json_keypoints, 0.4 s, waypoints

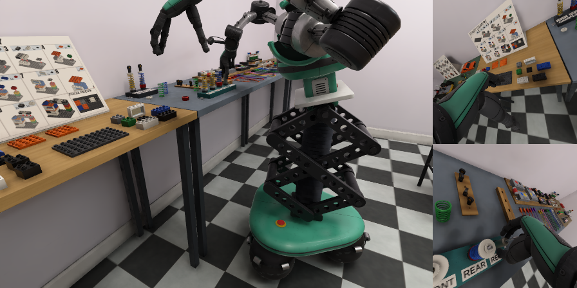R 419 -175 868, -1 -3 -100, 51 -86 2, 30, tips 15 25 125, 24 70 125, 6 70 125, -10 41 60, -22 40 54. L 361 431 1021, -1 -1 -100, -98 -19 1, 96, tips 15 12 123, 21 -106 124, 4 -106 125, -13 -107 122, -28 -104 102. Base. Camera 90 1010 1042, 28 -87 -41, -95 -30 -3
{"right": {"points": [420.9, -170.8, 988.1, 406.4, -153.4, 867.6, 432.2, -196.6, 868.7], "thumb": [15.1, 24.5, 124.5], "index": [23.8, 69.8, 125.4], "middle": [6.3, 69.8, 125.4], "ring": [-10.2, 41.3, 60.0], "little": [-22.0, 40.4, 54.5]}, "left": {"points": [363.0, 432.6, 1141.0, 304.6, 420.2, 1021.8, 418.4, 442.8, 1020.2], "thumb": [15.1, 12.0, 123.1], "index": [21.1, -105.7, 124.2], "middle": [4.0, -106.2, 125.3], "ring": [-12.5, -106.9, 121.6], "little": [-28.1, -104.4, 102.2]}, "base": [0.0, 0.0, 0.000]}

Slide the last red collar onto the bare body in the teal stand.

{"right": {"points": [420.5, -172.2, 1009.1, 404.2, -149.2, 888.7, 434.8, -200.5, 889.5], "thumb": [15.0, 19.2, 124.5], "index": [23.8, 74.2, 125.5], "middle": [6.3, 74.1, 125.4], "ring": [-10.1, 40.3, 64.9], "little": [-21.1, 39.5, 57.5]}, "left": {"points": [362.0, 431.9, 1140.1, 304.4, 420.2, 1020.5, 418.4, 441.6, 1019.8]}, "base": [-0.2, 0.2, -0.001]}
